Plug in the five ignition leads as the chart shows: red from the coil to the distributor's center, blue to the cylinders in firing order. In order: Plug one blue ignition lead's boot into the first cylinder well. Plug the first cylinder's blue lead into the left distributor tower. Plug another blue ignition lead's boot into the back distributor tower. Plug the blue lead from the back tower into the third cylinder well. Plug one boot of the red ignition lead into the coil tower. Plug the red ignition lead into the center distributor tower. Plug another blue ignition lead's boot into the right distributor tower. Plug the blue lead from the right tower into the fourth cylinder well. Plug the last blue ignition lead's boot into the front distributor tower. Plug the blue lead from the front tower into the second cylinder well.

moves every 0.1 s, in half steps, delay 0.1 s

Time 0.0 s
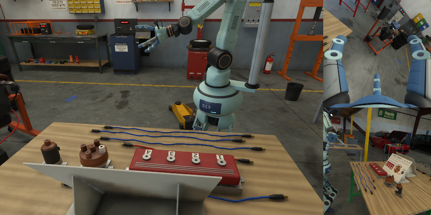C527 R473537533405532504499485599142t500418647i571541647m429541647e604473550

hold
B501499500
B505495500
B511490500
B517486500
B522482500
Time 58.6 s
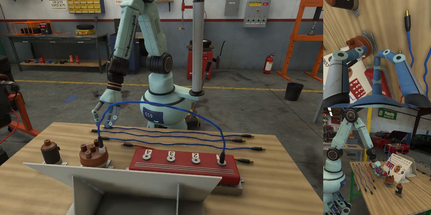C527 R438607428473590465574543553020t500466646i509505646m491505646e478480494

R487524540573450543500
R488532538575450540500
R491540534574454536500
R493548529564462529500
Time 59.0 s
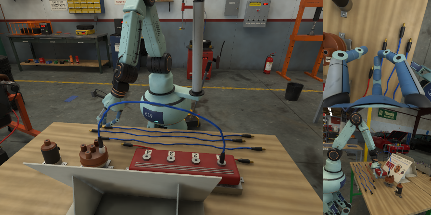C527 R435612439453588501536518592020t500466646i509505646m491505646e479484485

R495550524551472522500
R495546519534480514500
R495540515518488507500
R498528510508496503500
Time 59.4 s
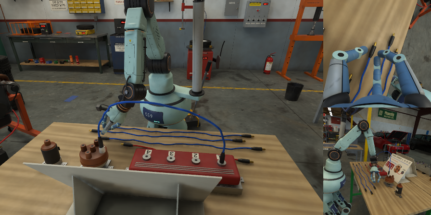C527 R433622444439577518516490598020t500466646i509505646m491505646e478494468

R501520506
R501510502
hold
hold
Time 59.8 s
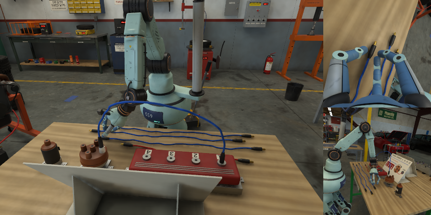C527 R433625445438576520516488598020t500466646i509505646m491505646e477498464

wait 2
R500508504
R499516507500498500500
R499524509
R499530509497498499500
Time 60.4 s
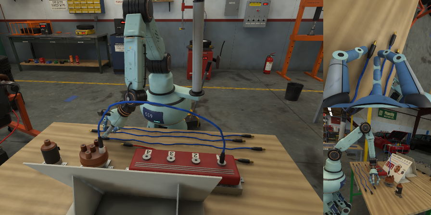C527 R433627446438576519515488598020t500466646i509505646m491505646e477499463

R499530509
R501526506
R499518503
R500510500
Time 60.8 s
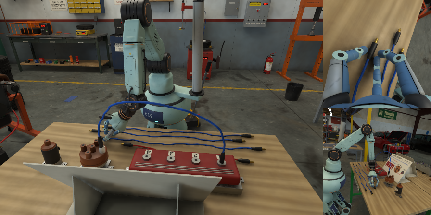C527 R433633447438576518514489598020t500466646i509505646m491505646e475503460

hold
R500502500t500499501m500500501
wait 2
Rt500499501m498500501
hold
Rt500498501
